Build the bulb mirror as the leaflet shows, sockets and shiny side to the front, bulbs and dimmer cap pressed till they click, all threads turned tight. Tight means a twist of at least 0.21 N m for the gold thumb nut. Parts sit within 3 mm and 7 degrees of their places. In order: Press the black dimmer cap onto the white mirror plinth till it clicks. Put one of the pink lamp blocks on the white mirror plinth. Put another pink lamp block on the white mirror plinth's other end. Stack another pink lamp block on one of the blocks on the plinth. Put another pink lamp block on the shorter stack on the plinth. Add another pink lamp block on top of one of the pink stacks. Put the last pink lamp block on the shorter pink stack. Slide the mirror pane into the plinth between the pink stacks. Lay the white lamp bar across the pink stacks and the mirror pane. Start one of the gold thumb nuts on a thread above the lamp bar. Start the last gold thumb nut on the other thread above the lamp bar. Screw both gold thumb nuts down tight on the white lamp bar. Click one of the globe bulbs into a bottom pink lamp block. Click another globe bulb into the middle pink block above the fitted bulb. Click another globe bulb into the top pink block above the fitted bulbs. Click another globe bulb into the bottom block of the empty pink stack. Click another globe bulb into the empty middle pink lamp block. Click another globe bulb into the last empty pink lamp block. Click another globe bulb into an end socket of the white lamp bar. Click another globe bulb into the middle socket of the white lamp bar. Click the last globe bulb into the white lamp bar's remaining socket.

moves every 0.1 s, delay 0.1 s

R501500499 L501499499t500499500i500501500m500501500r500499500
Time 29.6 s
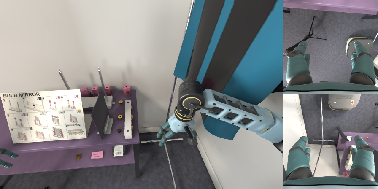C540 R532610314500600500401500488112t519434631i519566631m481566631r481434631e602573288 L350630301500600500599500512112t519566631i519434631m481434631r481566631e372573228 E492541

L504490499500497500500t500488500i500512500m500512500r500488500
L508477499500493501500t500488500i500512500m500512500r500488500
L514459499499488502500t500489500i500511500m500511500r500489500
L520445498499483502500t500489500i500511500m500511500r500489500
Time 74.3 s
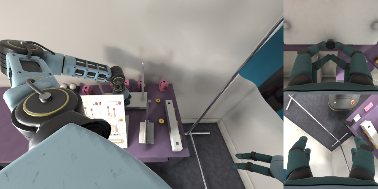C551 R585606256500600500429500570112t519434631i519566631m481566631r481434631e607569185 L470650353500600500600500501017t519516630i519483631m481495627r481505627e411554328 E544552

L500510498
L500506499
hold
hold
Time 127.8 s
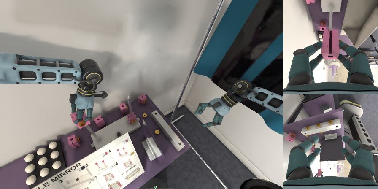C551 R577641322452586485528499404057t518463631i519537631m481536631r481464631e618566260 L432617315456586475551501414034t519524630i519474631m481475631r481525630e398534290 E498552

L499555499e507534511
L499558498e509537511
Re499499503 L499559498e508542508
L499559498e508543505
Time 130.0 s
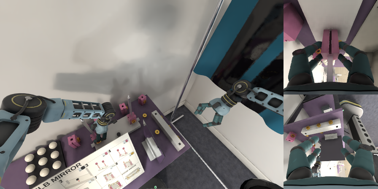C551 R577641322452586485528499404057t518463631i519537631m481536631r481464631e618566260 L432677315456587475550501414038t519526631i519472631m481472631r481526631e413575295 E498552

Lt500512500i500490500m500490500r500511500
Li500493500m500493500r500507500
Lt500503500i500497500m500497500
hold
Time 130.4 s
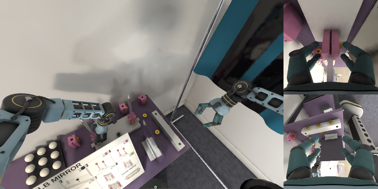C551 R577641322452586485528499404057t518463631i519537631m481536631r481464631e618566260 L432677314456587475550501414058t519538631i519463631m481463631r481536631e413575294 E498552

Lt500499500
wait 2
L499500499500499500500t500495500i500505500m500505500r500495500
hold
L499500499500498500500t500495500i500505500m500505500
Lt500495500i500505500m500505500r500495500
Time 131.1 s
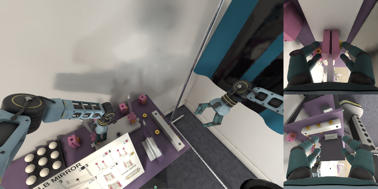C551 R577641322452586485528499404057t518463631i519537631m481536631r481464631e618566260 L432678314457586475551501414052t519534631i519466631m481466631r481533631e413575295 E498552

Lt500495500i500505500m500505500r500495500
Lt500495500i500505500m500505500
Lt500496500i500505500m500505500r500495500
Lt500496500i500505500m500505500r500496500
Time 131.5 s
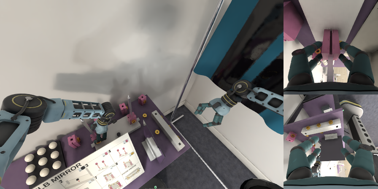C551 R577641322452586485528499404057t518463631i519537631m481536631r481464631e618566260 L432678314457586474552501415041t519528631i519471631m481471631r481528631e413576294 E498552

Lt500501500i500505500m500499500r500496500
Lt500499500i500503499m500503499r500498500
Lt500495499i500508498m500509498r500493499
Lt500490498i500513496m500515496r500487497
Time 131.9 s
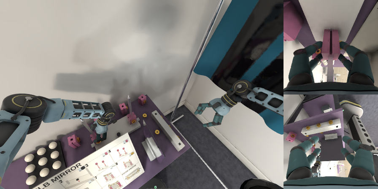C551 R577641322452586485528499404057t518463631i519537631m481536631r481464631e618566260 L432678314457586474552501415037t519527631i519474631m481473631r481526631e413576294 E498552

Lt500489497i500515496m500516496r500485496
L499500498
hold
Lt500491498i500515496
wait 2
Lt500496499i500508498m500508498r500493498
Lt500500499i500499500m500499500r500499500
Lt500502500i500498500m500498500r500502500
Lt500504500i500496500m500496500r500504500
Lt500510501i500490500m500490500r500512500
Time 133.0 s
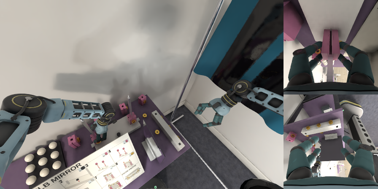C551 R577641322452586485528499404057t518463631i519537631m481536631r481464631e618566260 L431678314457586474552501415038t519527630i519473631m481472631r481526631e413576294 E498552

Lt500512501i500490500
Lt500507500i500493500m500494500r500508500
Lt500502500m500498500r500503500
Lt500499500
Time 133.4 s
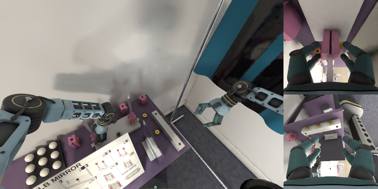C551 R577641322452586485528499404057t518463631i519537631m481536631r481464631e618566260 L431678314457586474552501415056t519537631i519464631m481464631r481535631e413576294 E498552

L499499499
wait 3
L508491505500501500500t500501500i500499500m500499500r500501500
L518483511
L528474517
